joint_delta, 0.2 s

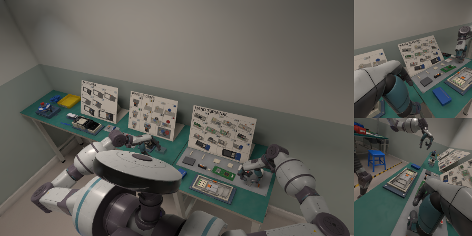R joints 83 46 -71 85 110 -75 -61, 668 -186 43, -23 1 -97, -6 100 2, 6, tips 24 39 133, 26 76 135, 9 54 93. L joints 6 63 17 124 81 -54 13, 556 364 176, 3 -40 -92, -96 25 -14, 33, tips 21 -21 153, 22 -95 155, 9 -54 92. Torso joints 475. Base. Camera -170 -356 1259, 63 44 -64, 47 -87 -13

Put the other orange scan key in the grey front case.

R501506506458509474449499t500501500i500500500m500500500 L501501499499501500499501t500500500i499500500m500500500 B500500500
